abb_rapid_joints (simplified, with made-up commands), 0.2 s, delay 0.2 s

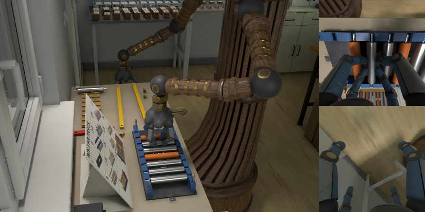R joints 101 46 -112 77 47 -66 -96, 417 -621 559, 0 0 -100, 0 100 0, 195, tips 0 -110 179, 109 0 179, 0 109 179, -109 0 179. L joints 73 74 -113 117 65 -78 -5, 530 352 831, -1 0 -100, -58 82 1, 34, tips 0 27 178, 26 -4 177, 3 -27 177, -25 2 177. Torso joints 382. Base. Camera 992 1494 1753, -32 -80 -51, -93 35 3
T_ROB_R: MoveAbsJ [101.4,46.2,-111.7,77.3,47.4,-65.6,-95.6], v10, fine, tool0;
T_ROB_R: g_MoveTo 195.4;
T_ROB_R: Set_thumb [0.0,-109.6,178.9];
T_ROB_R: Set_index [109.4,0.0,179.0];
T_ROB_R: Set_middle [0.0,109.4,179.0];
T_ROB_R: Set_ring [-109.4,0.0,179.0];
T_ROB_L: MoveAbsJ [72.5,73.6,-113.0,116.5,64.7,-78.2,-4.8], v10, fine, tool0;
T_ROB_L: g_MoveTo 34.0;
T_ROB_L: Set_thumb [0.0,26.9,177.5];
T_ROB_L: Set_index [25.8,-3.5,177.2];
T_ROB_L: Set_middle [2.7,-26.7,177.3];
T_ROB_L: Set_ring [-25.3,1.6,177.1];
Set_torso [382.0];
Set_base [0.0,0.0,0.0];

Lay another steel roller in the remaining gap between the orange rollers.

T_ROB_L: MoveAbsJ [71.9,74.0,-112.0,117.4,65.4,-79.2,-3.8], v60, fine, tool0;
T_ROB_L: g_MoveTo 40.1;
T_ROB_L: Set_thumb [0.0,30.5,177.9];
T_ROB_L: Set_index [28.4,-2.8,177.5];
T_ROB_L: Set_middle [1.9,-29.3,177.5];
T_ROB_L: Set_ring [-29.4,1.3,177.3];
Set_base [-0.1,0.0,0.0];
